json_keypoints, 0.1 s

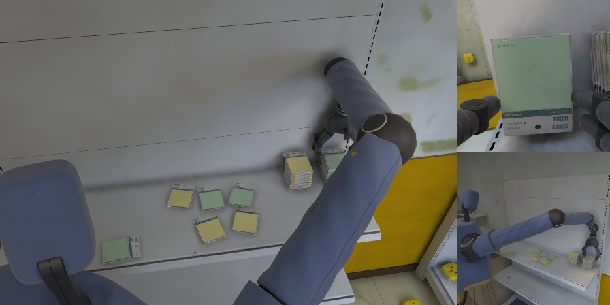R 1004 -311 94, 0 0 -100, -28 96 0, 84, tips 0 -49 177, 15 51 178, -15 64 178. Base. Camera -138 -337 1082, 69 27 -67, 35 -94 -1
{"arm": {"points": [1004.2, -311.1, 214.3, 1018.1, -360.8, 94.2, 989.4, -260.9, 94.5], "thumb": [0.0, -48.8, 176.7], "index": [15.2, 50.7, 178.1], "middle": [-15.2, 64.5, 178.2]}, "base": [0.0, 0.0, 0.000]}

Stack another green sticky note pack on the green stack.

{"arm": {"points": [1004.4, -311.1, 227.1, 1018.9, -362.9, 107.0, 989.0, -258.9, 107.3], "thumb": [0.0, -54.8, 176.7], "index": [15.2, 53.7, 178.1], "middle": [-15.2, 58.4, 178.2]}}
